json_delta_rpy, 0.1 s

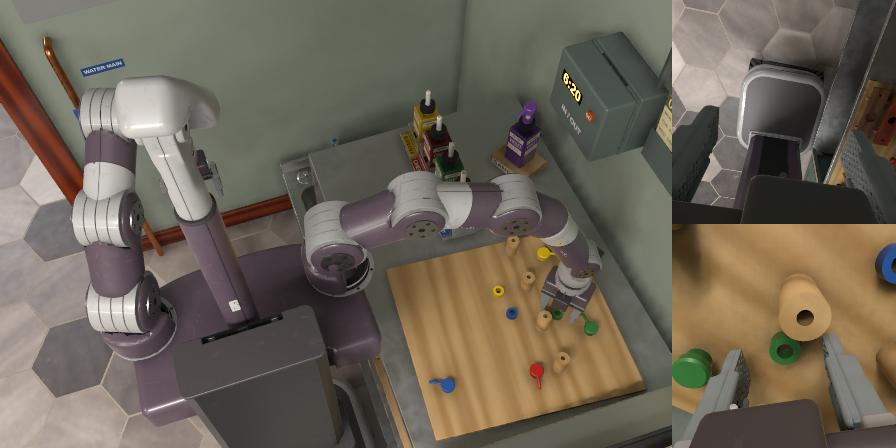R -42 -647 44, 0 1 -100, 77 64 1, 57. L 410 46 218, 0 0 -100, 0 -100 0, 94. Base. Camera -597 -76 1511, 54 -10 -84, -29 -95 -8

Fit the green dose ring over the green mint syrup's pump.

{"right": {"position": {"x": -0.1, "y": 0.0, "z": -4.6}}}
